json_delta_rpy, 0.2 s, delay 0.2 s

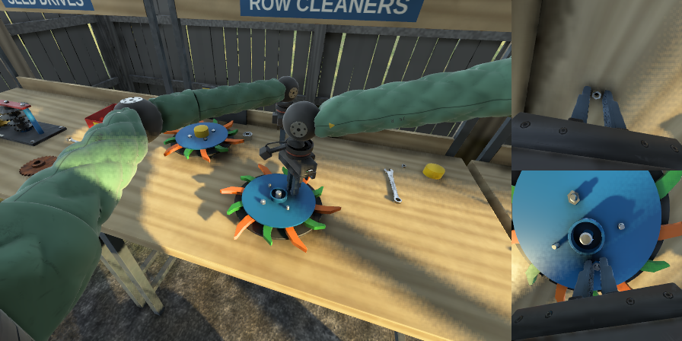R 632 80 66, -1 0 -100, 75 66 0, 12. L 965 185 13, 0 0 -100, -98 -19 0, 21. Base. Camera 146 29 518, 74 24 -63, 31 -95 0

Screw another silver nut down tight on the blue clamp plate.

{"right": {"position": {"x": 0.0, "y": -0.1, "z": 0.0}, "rotation": {"roll": 0.4, "pitch": -0.2, "yaw": -1.8}, "grip": 0.25}}
